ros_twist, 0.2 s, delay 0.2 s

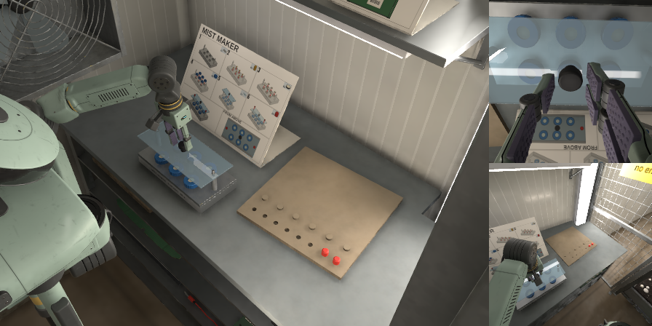R 615 124 141, 14 0 -99, -2 100 0, 36. Camera 33 -721 1074, 49 50 -71, 71 -70 0

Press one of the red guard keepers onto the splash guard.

twist: {linear: {x: 0.024, y: -0.162, z: 0.084}, angular: {x: 0.00, y: 0.00, z: 0.00}}
gripper: {position: 0.036}
